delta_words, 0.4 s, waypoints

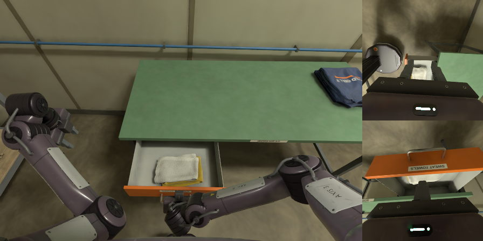R -6 774 214, 1 82 58, -100 0 1, 0. L -393 541 342, 1 99 15, 1 -15 99, 45. Base. Head 0 52. Camera 1615, 0 79 62, 100 0 0

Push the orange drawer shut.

R down 2 away 4 tipaway 0 open 1 L down 3 away 5 tipaway 0 B503500500
